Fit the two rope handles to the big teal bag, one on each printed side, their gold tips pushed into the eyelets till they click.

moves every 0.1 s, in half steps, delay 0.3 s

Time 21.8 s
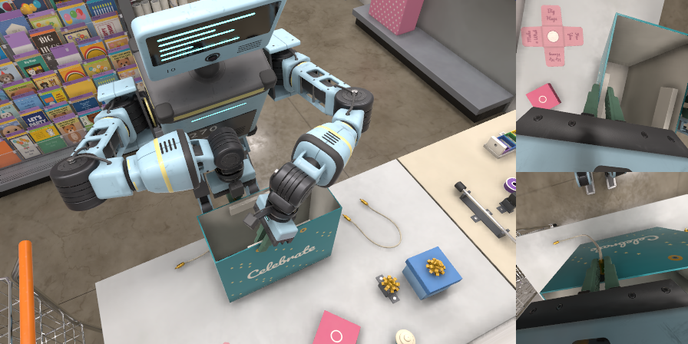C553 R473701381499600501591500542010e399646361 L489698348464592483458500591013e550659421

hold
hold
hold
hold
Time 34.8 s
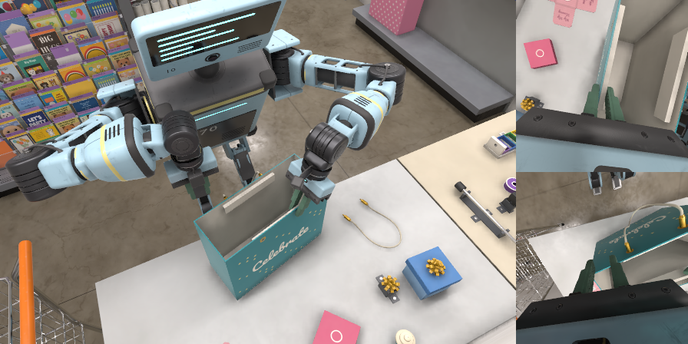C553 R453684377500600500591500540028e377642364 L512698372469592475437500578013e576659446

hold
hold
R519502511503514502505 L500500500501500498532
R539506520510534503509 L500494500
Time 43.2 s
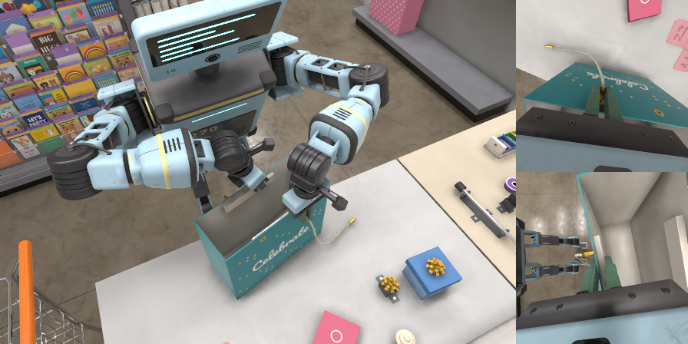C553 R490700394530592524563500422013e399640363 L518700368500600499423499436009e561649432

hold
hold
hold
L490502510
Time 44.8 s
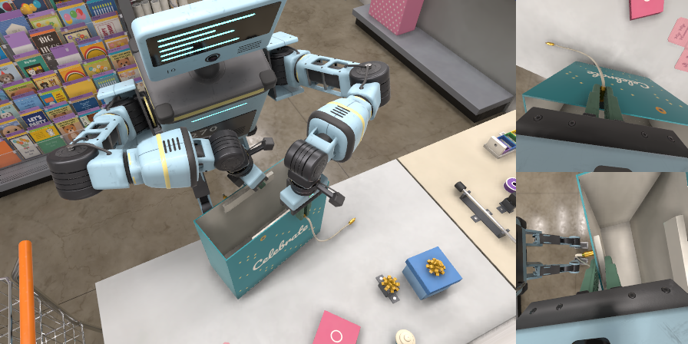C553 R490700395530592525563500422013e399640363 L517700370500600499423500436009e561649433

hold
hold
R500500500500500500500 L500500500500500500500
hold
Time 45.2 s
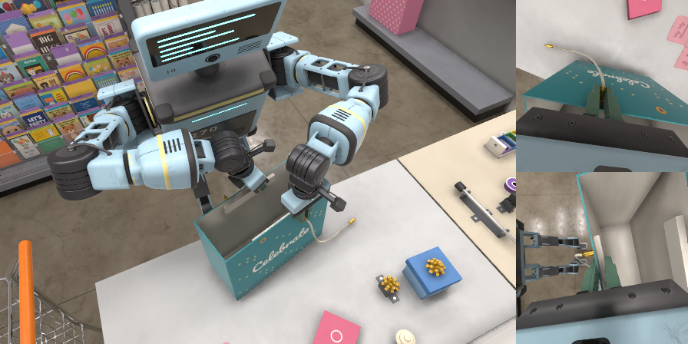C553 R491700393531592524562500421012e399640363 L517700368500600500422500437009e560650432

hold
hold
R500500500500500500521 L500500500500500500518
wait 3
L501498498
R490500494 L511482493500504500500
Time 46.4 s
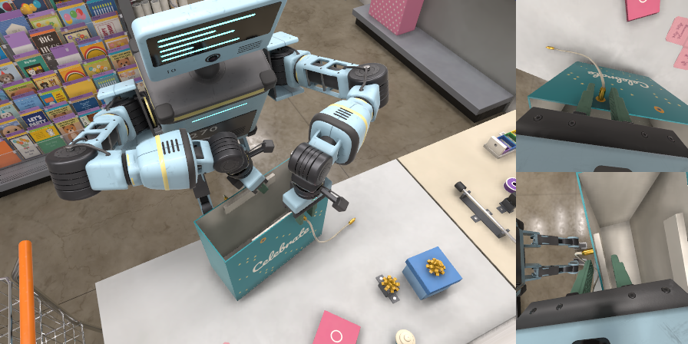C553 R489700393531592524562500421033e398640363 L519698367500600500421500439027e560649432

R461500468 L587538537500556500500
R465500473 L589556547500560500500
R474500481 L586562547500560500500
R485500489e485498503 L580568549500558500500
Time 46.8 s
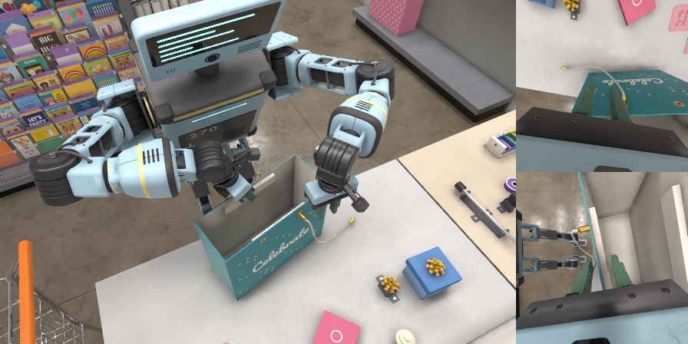C553 R481700386531592524562500422033e389643362 L534696369499600500406499466027e566650436

R495500497 L573574549500558500500
L560584553500560500500e540540562
R500500500 L541592556501562498500e534538561
L526596554501562498500e528540555
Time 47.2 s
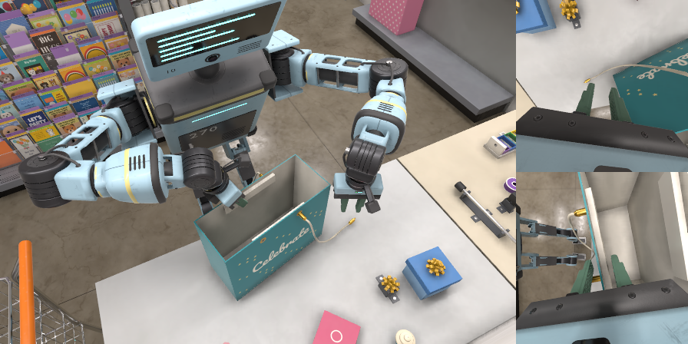C553 R476700382531592524562500422033e382644362 L552710380499600500400499510027e579659450

L517600551500558500500e521544547
L510600543500546500500e513540533
L506594529500534500500e507534520
L503578515500522500500
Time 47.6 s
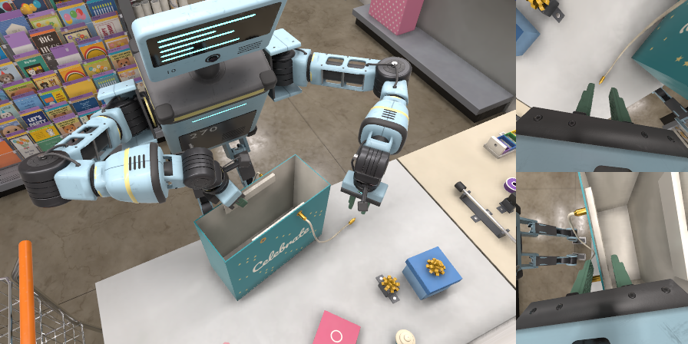C553 R476700382530592524562500422033e382644362 L560731392500600500415500553027e586668463

L500554507500510500500
L501528503
hold
L500500500500500500500
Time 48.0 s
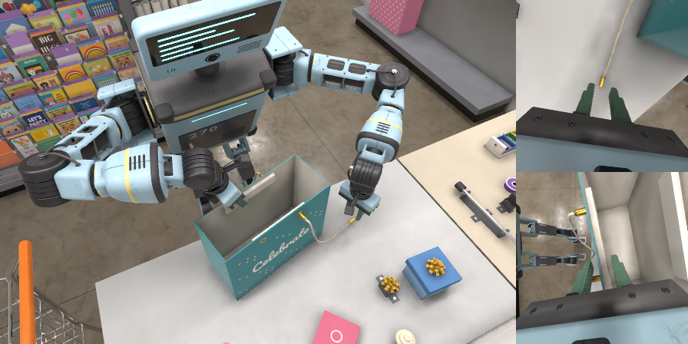C553 R476700382530592524562500422033e382644362 L561750398500600500430500571027e588676468

hold
hold
L498514499
L498534499
L500542500
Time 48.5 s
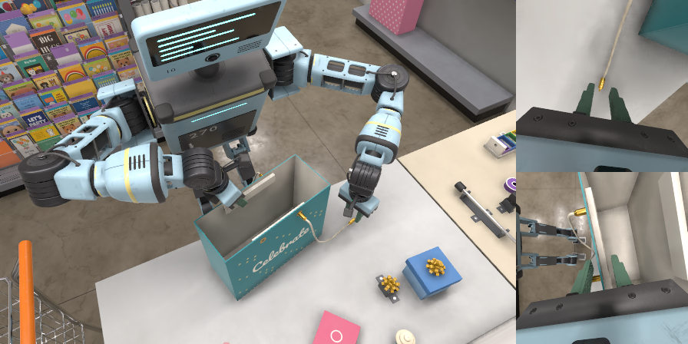C553 R476700382530592524562500422033e382644362 L561752398500600500430500572027e588678468

L500538500500502500500
L500528500
L500520500500500500500
L500510500
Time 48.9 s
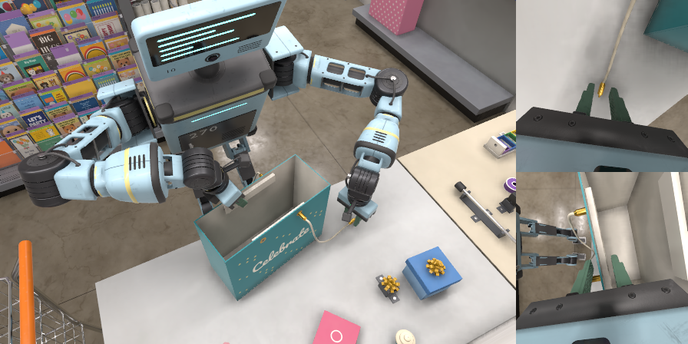C553 R476700382530592524562500422033e382644362 L561759398500600500430500572027e587680466

hold
hold
R500500500500500500466 L500502500500500500472
hold
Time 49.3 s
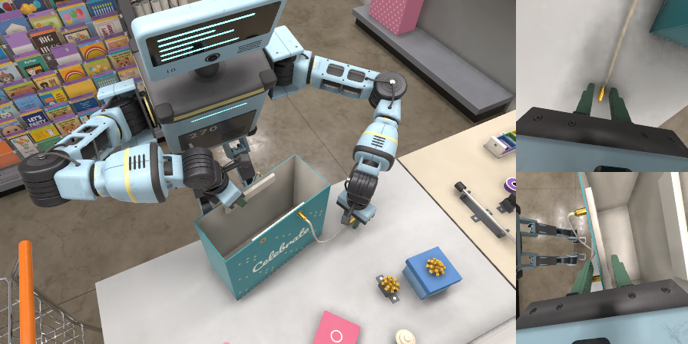C553 R476700383530592524562500422033e382644362 L561762398500600500431500572027e587682466

hold
hold
hold
hold
L501490498500498500500
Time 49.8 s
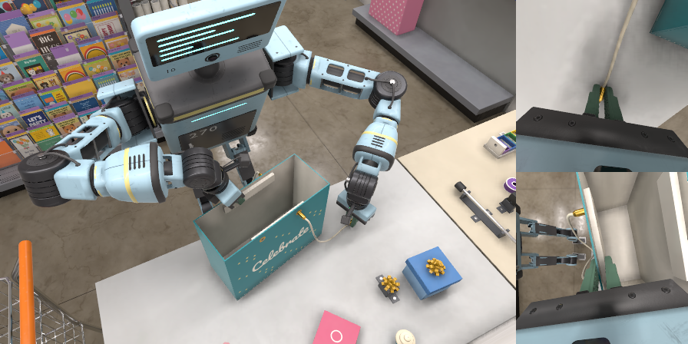C553 R476700383531592524562500422013e382644362 L561762398500600500431500572010e587683466

L501464498500496500500
L499432495500492500500e504466505
R500500500 L497404489500486500500
L494388483500478500500
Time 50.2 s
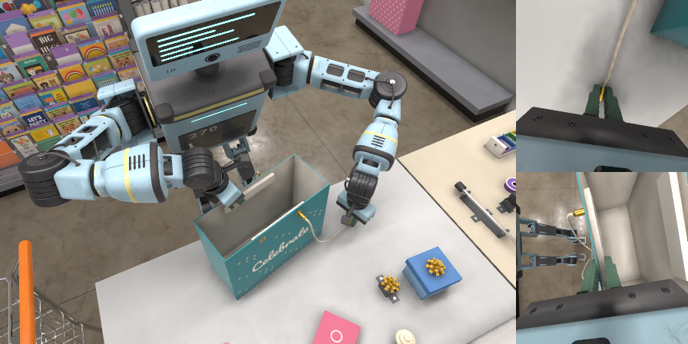C553 R476700382531592524562500422013e382644362 L561762398500600500430500572009e587682466

L492386474500470500500
L486388464502464501500
L478392457502460501500e479450456
L467396453501458498500e473444450
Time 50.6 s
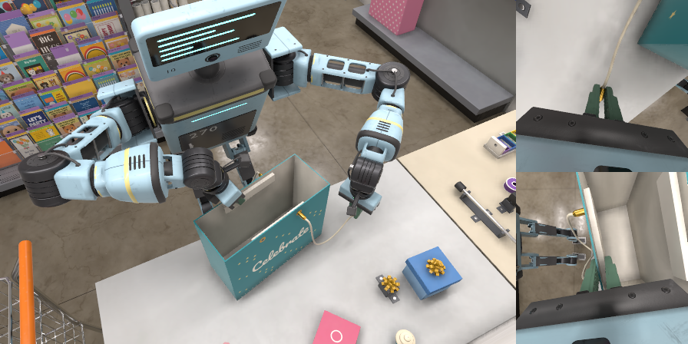C553 R476700382531592524562500422013e382644362 L561742395500600500423500564009e588674466

L454404448499458497500
L441414445500458500500
L431420444500458500500
L422432443500458500500
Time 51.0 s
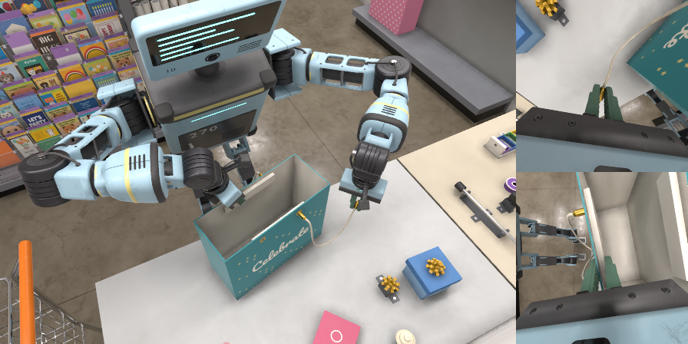C553 R476700382530592524562500422013e382644362 L556718387500600500408500538009e584663458

L415446439498456499500
L410458436498454499500
L407474433500454500500e415472430
L406488432499452502500
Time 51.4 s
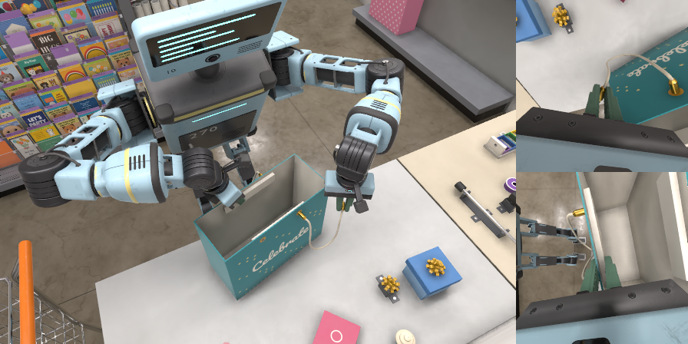C553 R476700382530592524562500422013e382644362 L541701374500600501400500507009e573655443

L404502431498450499500
L405514436498452499500
L407520444498456499500
L418522457498464499500
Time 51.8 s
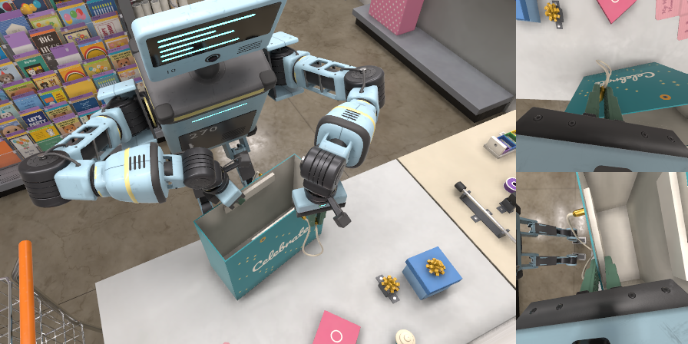C553 R476700382530592524562500422013e382644362 L521694360499600501404500472009e555649428

L436520475497476501500
L460516489497486501500
L481508496
L496502500
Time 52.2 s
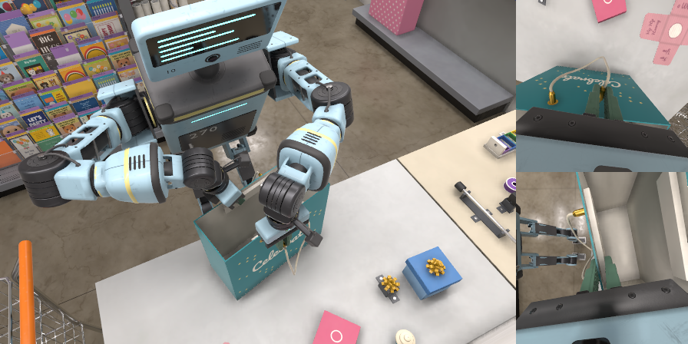C553 R476700382530592524562500422012e382644362 L501698347500600501418501442009e534651416

hold
hold
hold
hold
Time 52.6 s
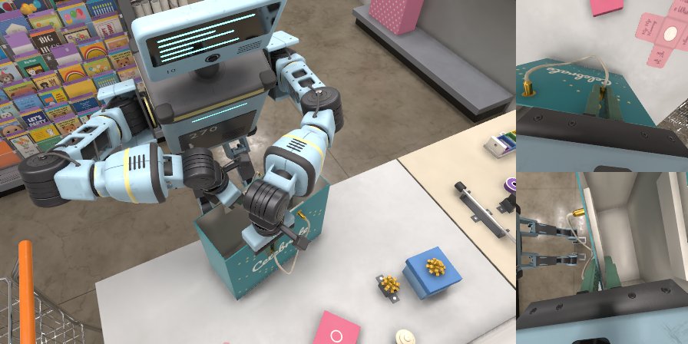C553 R476700382530592524562500422012e382644362 L496700346500600500422500437009e530652414

hold
L501500505
L501502510
L499502509
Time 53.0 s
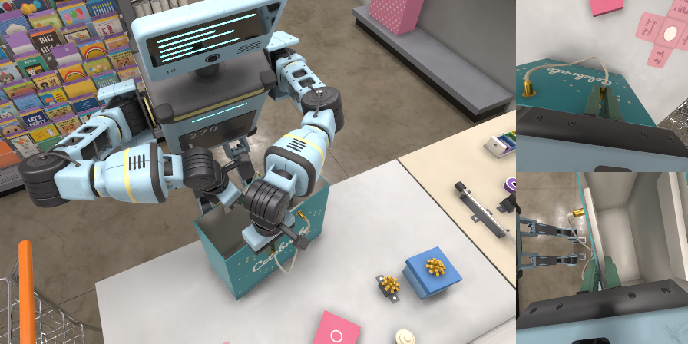C553 R476700382530592524562500422012e382644362 L496700346500600500422500437009e530652414

L497500505
L494500506502500501500
L491500508
L490500510
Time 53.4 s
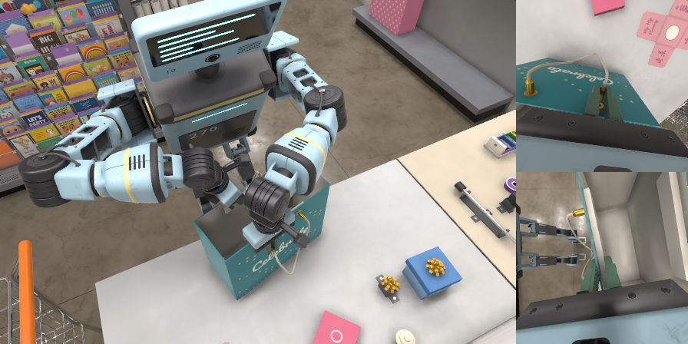C553 R476700382531592524562500422012e382644362 L496700347500600500422500437009e532652415

L487500511500502500500
L486500513
L485500514502504501500
L487500511
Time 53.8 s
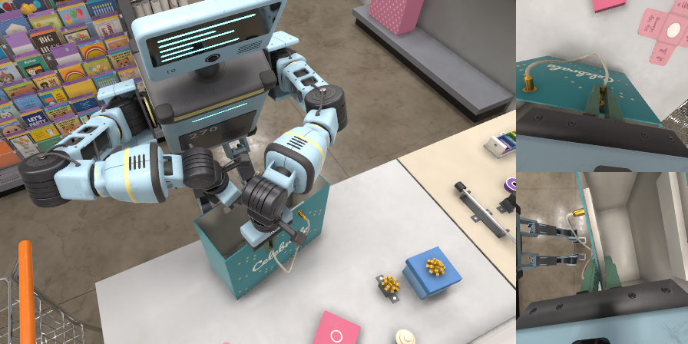C553 R476700383531592524562500422013e382644362 L495700348500600500422500437009e533652415

L488500509
hold
hold
L487500511
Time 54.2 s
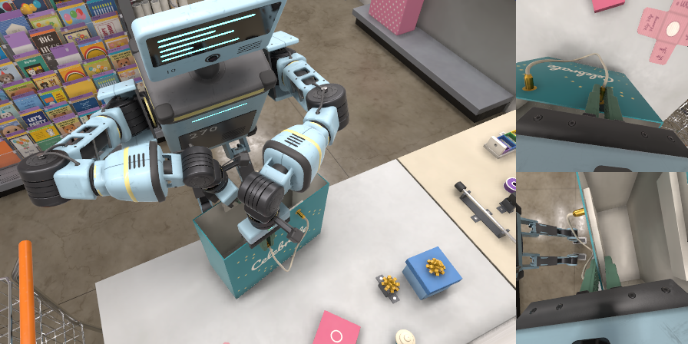C553 R475700383530592524562500422013e382644362 L494700349501600499421500438009e533651415

L485500514
L482500515
L482500515
hold
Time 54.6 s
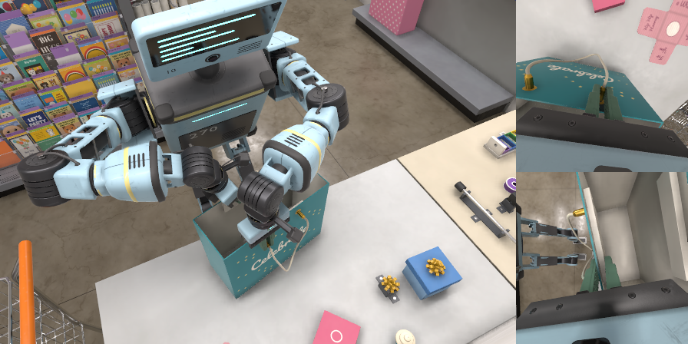C553 R475700383530592524562500422013e382644362 L493700350501600499421500438009e533651416

L484502512
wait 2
L492502507
L497502501505500503500
L502502497505498503500
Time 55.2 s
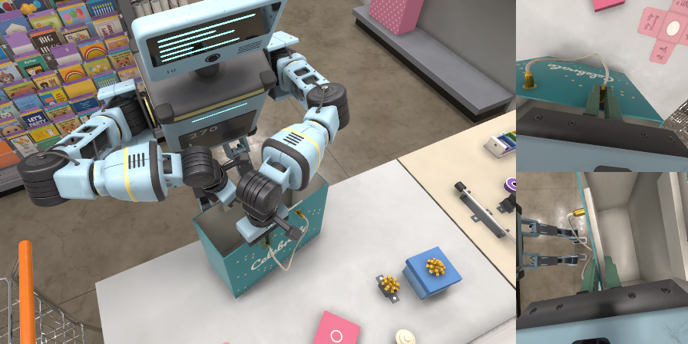C553 R475700384530592524562500421013e382644362 L493700350502600498422500438009e534651416

L507500492
L506500494
hold
hold
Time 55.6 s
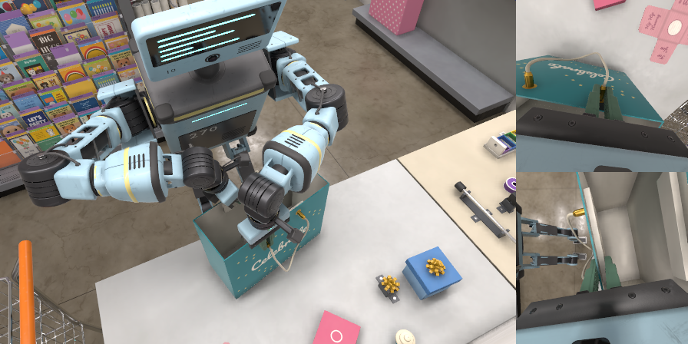C553 R476700383530592524562500422013e382644362 L494700349500600501422500438009e533651415

hold
hold
hold
hold
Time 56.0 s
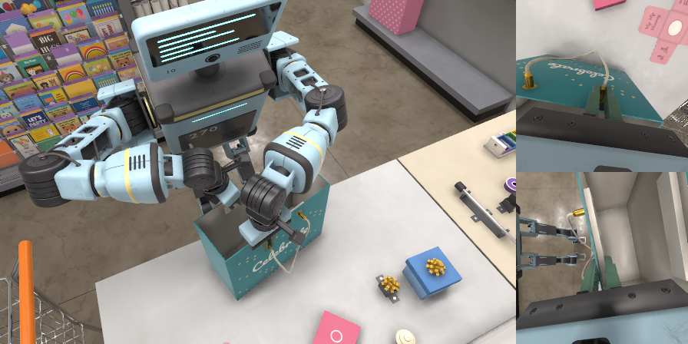C553 R476700382530592524562499422012e382644362 L494700349500600501422500438009e532652415

hold
hold
hold
hold
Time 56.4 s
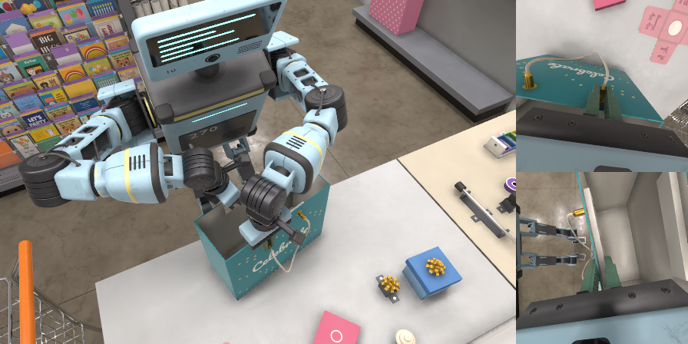C553 R476700382530592524562499422012e382644362 L494700349500600501422500438009e532652415

L500500500
L499500502498500499510
L499500502498500499508
L500500500500500500500
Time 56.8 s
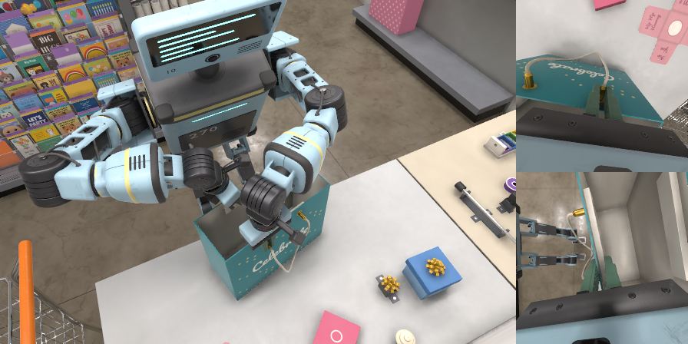C553 R476700382530592524562499422012e382644362 L494700349500600501422500438009e532652415

L500500500
L500500500
L507500492
L513500485
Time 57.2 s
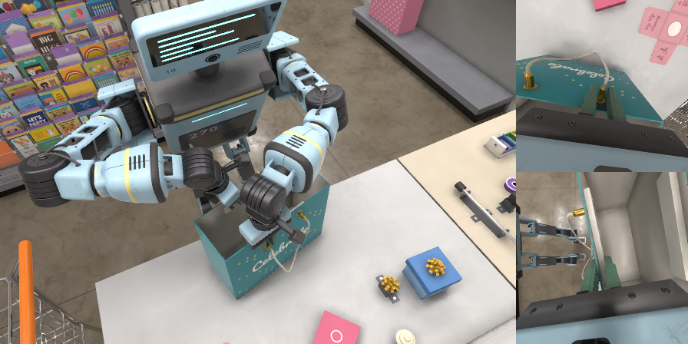C553 R476700382530592524562499422012e382644362 L494700349500600500422500437017e533652415

L514502483
L513500482
L509500489
hold
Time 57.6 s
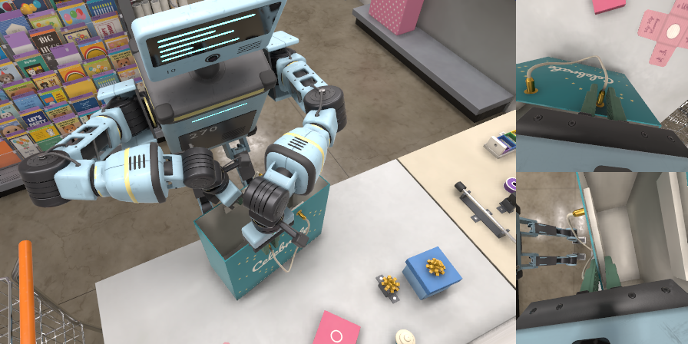C553 R476700382530592524562500422012e382644362 L496700347500600501422500437017e532652415

L500500500
hold
L500500500500500500482
L500500500
hold
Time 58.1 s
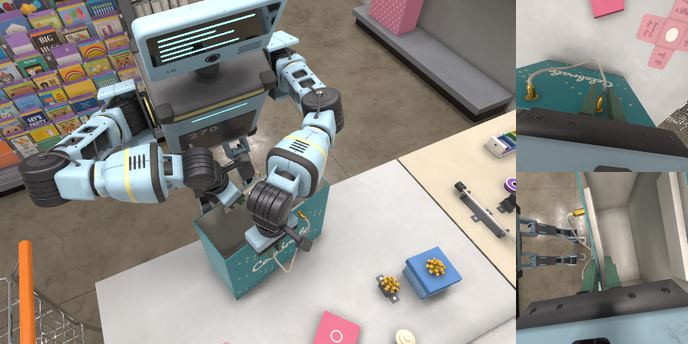C553 R476700382530592524562499422012e382644362 L497700345500600501422500437017e530653414

hold
L497500501
L494500503
L491500508500502500500
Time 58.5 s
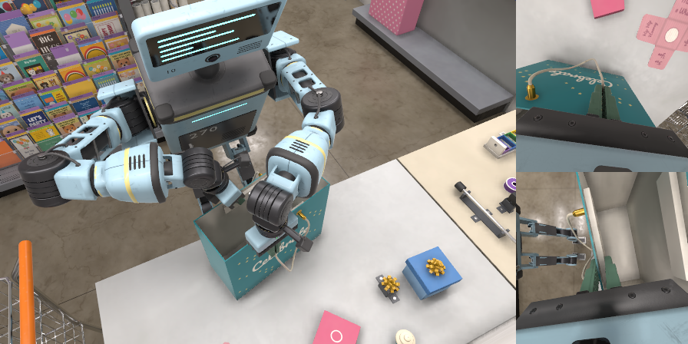C553 R476700382530592524562500422012e382644362 L497700345500600501422500437003e530653414

L486500513
L482500515
L478500518503504502500
L478502518
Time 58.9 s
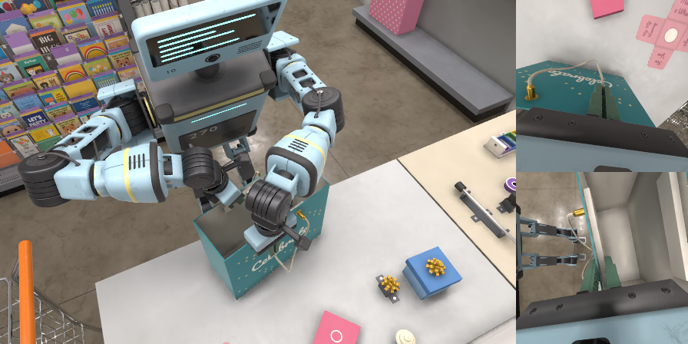C553 R476700383530592524562500422013e382644362 L497700345501600499422500438003e531652414

L482502515
hold
hold
hold
